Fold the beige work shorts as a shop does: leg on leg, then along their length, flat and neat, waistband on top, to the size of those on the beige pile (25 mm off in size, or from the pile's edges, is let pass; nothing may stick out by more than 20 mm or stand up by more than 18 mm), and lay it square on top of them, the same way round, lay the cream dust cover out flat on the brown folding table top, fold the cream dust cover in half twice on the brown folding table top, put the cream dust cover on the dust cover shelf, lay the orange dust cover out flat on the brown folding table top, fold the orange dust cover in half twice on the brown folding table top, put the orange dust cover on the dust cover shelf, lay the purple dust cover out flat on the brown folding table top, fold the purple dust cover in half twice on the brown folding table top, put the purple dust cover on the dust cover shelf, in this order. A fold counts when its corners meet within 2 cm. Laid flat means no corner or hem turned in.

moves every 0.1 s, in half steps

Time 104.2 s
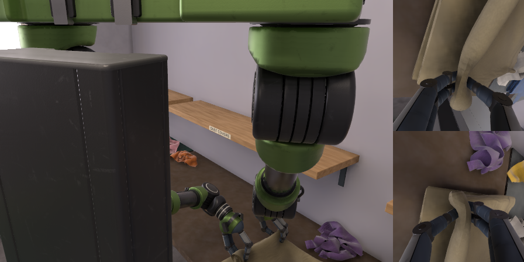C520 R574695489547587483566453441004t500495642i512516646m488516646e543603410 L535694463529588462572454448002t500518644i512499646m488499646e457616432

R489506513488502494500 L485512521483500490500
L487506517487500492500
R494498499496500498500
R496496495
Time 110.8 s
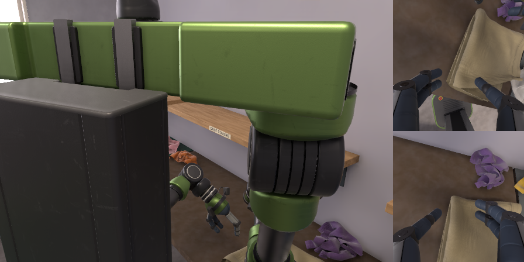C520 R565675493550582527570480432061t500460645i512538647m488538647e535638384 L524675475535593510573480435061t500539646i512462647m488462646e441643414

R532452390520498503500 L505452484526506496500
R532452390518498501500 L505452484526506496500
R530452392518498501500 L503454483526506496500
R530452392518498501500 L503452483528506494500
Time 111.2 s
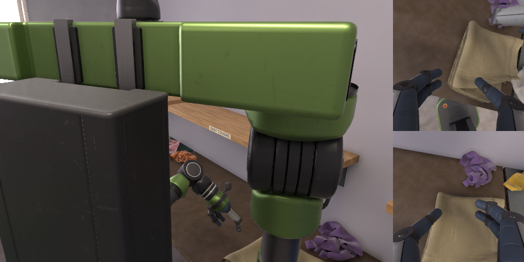C520 R570668476548580537572488431061t500460645i512538647m488538647e534643365 L525668473538590522570488430061t500539645i512462647m488462646e439643410

R529452390520500503500 L503452483528506494500
R531452389520500503500 L503452483526506496500
R529452390520500503500 L504452482526506496500
R529454397518498501500 L504454485525506494500
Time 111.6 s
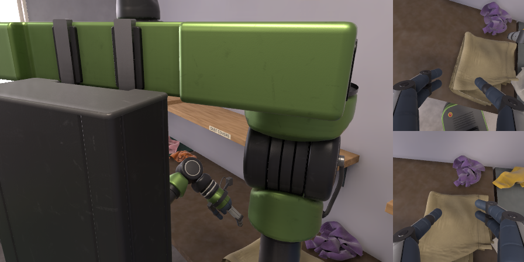C520 R575661459546576545572497431061t500460645i512538647m488538647e529644349 L526660471541585534568496426061t500539646i512462647m488462646e436644406

R520466426 L502466489519504496500
R511480457
hold
hold
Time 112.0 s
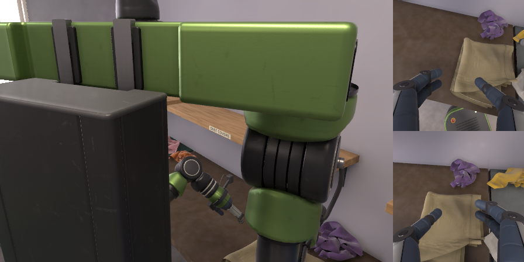C520 R577657452546574549573500431061t500460645i512539647m488538647e525643342 L526657470543582539567500425061t500539646i512462647m488462646e435644405

hold
hold
hold
hold
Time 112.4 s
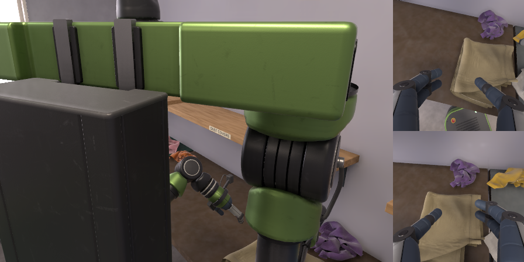C520 R577657452546574549573500431061t500460645i512539647m488538647e525643341 L526657470543582539567500425061t500539646i512462647m488462646e435644405

R498498497
R498500497
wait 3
R499522486493504510500t500504500i500496500m500496500 L499520496491502509500t500496500i500504500m500504500
R502546472482508520500t500505500i500495500m500495500 L498544494484504519500t500495500i500505500m500505500
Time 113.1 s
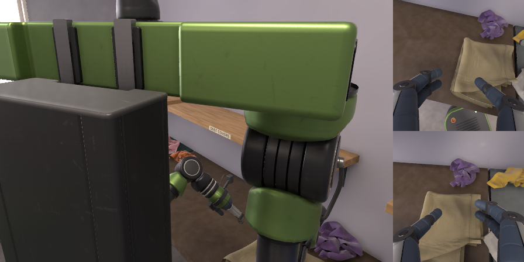C520 R577658452545575548572500431060t500461645i512538647m488538647e525643341 L526658470542582538566500425059t500539646i512462647m488462646e435644405

R503566463476510528500t500505500i500495500m500495500 L497562492477506526500t500495500i500505500m500505500
R505572459473512532500t500505500i500495500m500495500 L497570492475506530500t500495500i500505500m500505500
R504574458472512533500t500505500i500495500m500494500 L497572492473506532500t500495500i500505500m500505500
R503574456471512531500t500505500i500495500m500494500 L497574492473506532500t500495500i500505500m500505500
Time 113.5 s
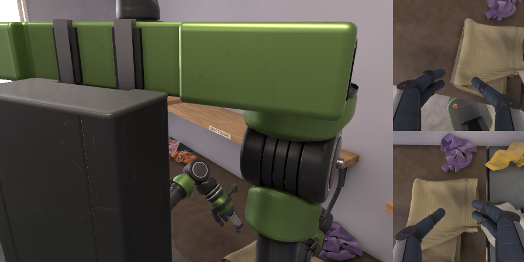C520 R577669446535587535568502427048t500467645i512532647m488532647e525643343 L526668469530592526564501423047t500532646i512468647m488468647e440643410

R503576456469512532500t500505500i500495500m500494500 L497574492473506532500t500495500i500505500m500505500
R504576458469514532500t500505500i500495500m500494500 L496576491473506532500t500495500i500505500m500505500
R504578458470514534500t500505500i500495500m500494500 L497574492475506533500t500495500i500505500m500505500
R505576459472512530500t500505500i500495500m500494500 L495572494475506530500t500495500i500505500m500505500
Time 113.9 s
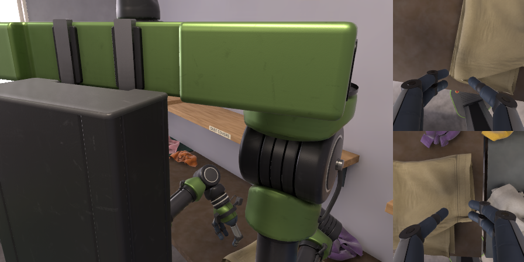C520 R578682439520596518563501422035t500473645i512526647m488524647e527644347 L525681468514598511561500421035t500526646i512474647m488474647e446642415

R501566467479508522500t500505500i500495500m500494500 L496564495482504523500t500495500i500505500m500505500
R499552478t500505500i500495500m500494500 L496556495t500495500i500505500m500505500
R497542490t500505500i500495500m500494500 L498550497t500495500i500505500m500505500
R495536494t500504500i500495500m500494500 L496548498t500495500i500505500m500505500
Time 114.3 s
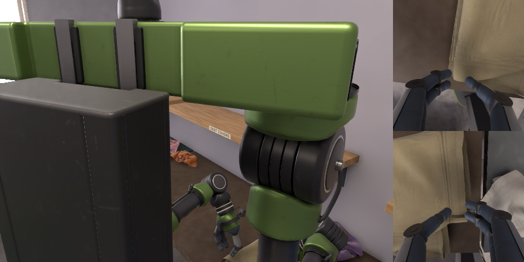C520 R578691435511599509560500420023t500479645i512520647m488518647e528644349 L525690467504600503560500420023t500520646i512480647m488480647e450641419

R495536496t500505500i500495500m500494500 L496546498t500495500i500505500m500505500
R496534498t500504501i500495500m500494500 L497544500t500495500i500505500m500505500
R499526498t500504500i500495499m500494499 L497532500t500495500i500505500m500505500
Rt500505500i500494500m500494500 Lt500495500i500505500m500505500
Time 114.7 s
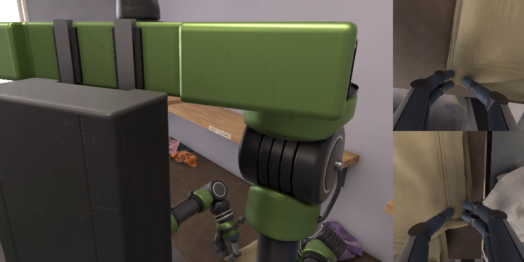C520 R577697434511599508560500420012t500484646i512515647m488510647e528644348 L524697467504600503560500420012t500515646i512486647m488485647e450641419

Rt500506500i500495500m500495500 Lt500495500i500505500m500505500
Rt500505500i500495500m500495500 Lt500494500i500506500m500505500
Rt500505500i500495500m500494500 Lt500494500i500506500m500505500
Rt500506500i500495500m500494500 Lt500493499i500506499m500505500
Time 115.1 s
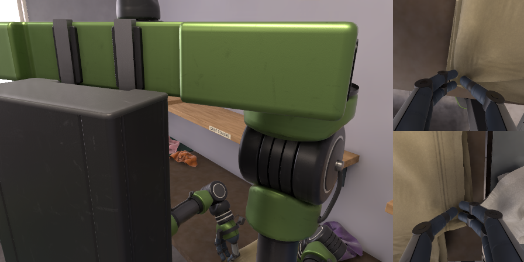C520 R578698434511599508560500420000t500490646i512509647m488505647e528644348 L524698467504600503560500420003t500511647i512491647m488491647e450641419

Rt500506500i500495500 Lt500499499i500506500m500505500
Rt500506500i500495500 Li500506500m500506500
Rt500506499i500495500 L497502500i500506500m500506500
Rt500506497i500496498m500493497 Lt500493497i500504498m500503498
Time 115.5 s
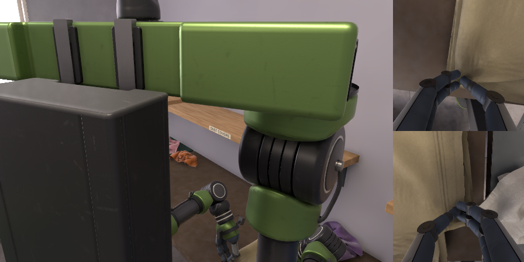C520 R578698434511599508560500420000t500495647i512505647m488503648e528644348 L524698467504600503560500420000t500511646i512496648m488497647e449641419

R498498501t500515491i500489494m500486493 Lt500483493i500510494m500509495
Rt500523486i500482490m500480489 Lt500476487i500516490m500515491
Rt500524485i500481490m500479488 Lt500476486i500519489m500516491
R498500501
Ri500483491 Lt500478488i500519490
